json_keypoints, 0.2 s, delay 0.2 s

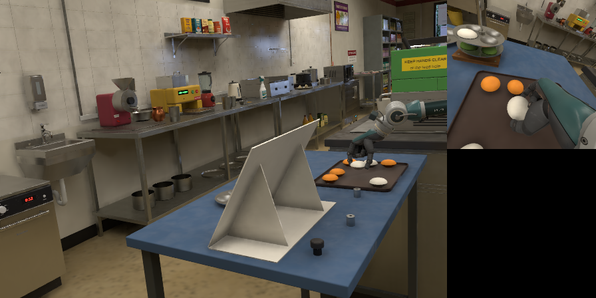R 472 -418 54, 11 28 -95, 94 -35 0, 34, tips 15 13 124, 15 79 125, 6 43 69, -10 41 61, -21 40 55. Base. Camera 63 1018 440, 56 -80 -20, -83 -55 -9
{"arm": {"points": [459.2, -452.1, 168.9, 447.0, -408.8, 54.5, 497.1, -427.6, 54.5], "thumb": [15.1, 12.6, 124.2], "index": [15.3, 79.1, 125.2], "middle": [6.4, 43.3, 68.6], "ring": [-10.1, 40.7, 61.1], "little": [-21.2, 40.0, 55.3]}, "base": [0.0, 0.0, 0.000]}

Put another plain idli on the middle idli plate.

{"arm": {"points": [474.6, -445.5, 173.8, 469.3, -404.7, 59.4, 505.5, -418.3, 59.4], "thumb": [15.9, 17.2, 123.6], "index": [15.7, 74.8, 124.8], "middle": [6.4, 43.3, 68.5], "ring": [-10.5, 41.1, 60.6], "little": [-20.9, 40.2, 55.3]}}
